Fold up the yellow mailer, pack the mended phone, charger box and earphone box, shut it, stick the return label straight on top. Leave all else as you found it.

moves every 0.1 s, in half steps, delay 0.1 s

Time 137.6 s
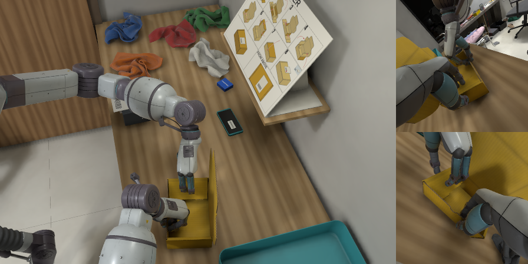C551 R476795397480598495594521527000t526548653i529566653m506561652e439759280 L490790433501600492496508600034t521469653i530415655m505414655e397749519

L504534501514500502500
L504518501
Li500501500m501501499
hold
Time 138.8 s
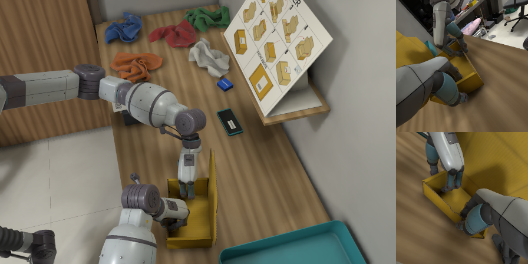C551 R476795397480598495594521527000t526548653i529566653m506561652e439759280 L490800434500600500496500600027t522461654i530414655m506413655e398750517

L502506507t500495500
L504504507t500495499
Lt501489496i500510498m500506498
L503502505t502478491i499519495m500511496
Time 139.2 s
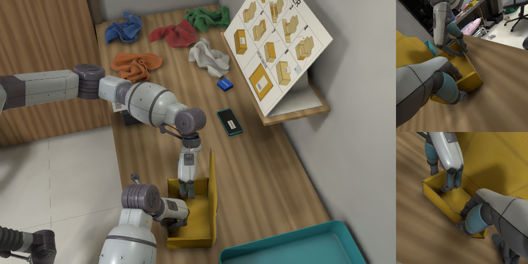C551 R476795397480598495594521527000t526548653i529566653m506561652e439759280 L490800435500600500496500600025t522457654i530412655m506412655e398750518

L503500503t503470487i499525492m500515495
L503498503
L504494501
Lt504474489i500515495
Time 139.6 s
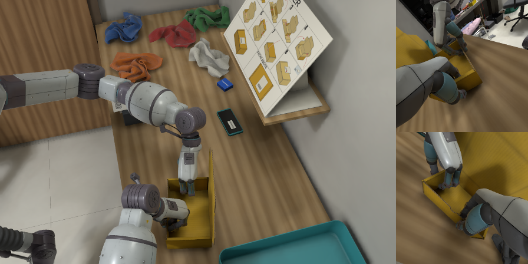C551 R476795397480598495594521527000t526547653i529566653m506561652e439759280 L490800436500600500496500600004t521449650i529425652m506423652e398750518

hold
Li500513496
Lt504475489i500514496m500505499
hold
L502500494i500515495m500506498
L502506494t504474489m501507498
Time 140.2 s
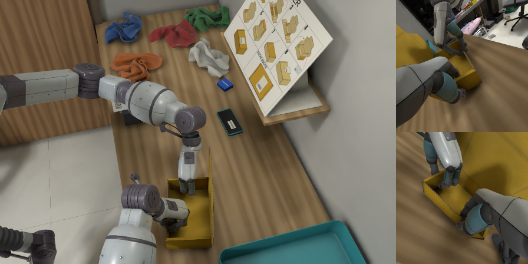C551 R476795397480598495594521527000t526547653i529566653m506561652e439759280 L490799436500600501495499600004t521448651i530425653m506423652e398750518

L502512494m501507497
L500516494
L500518494
L500524494
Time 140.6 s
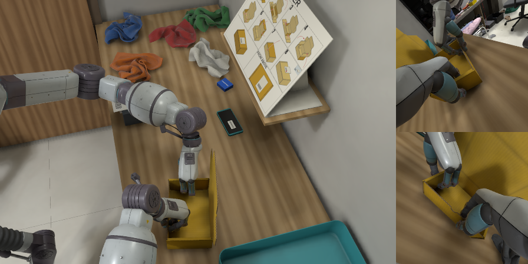C551 R476795396480598495594521527000t526548653i529566653m506561652e439759280 L490800436500600500495500600003t521448651i530425653m506424653e398750518

L500526494
Lt504473488i499516495m500506498
L499526496
hold
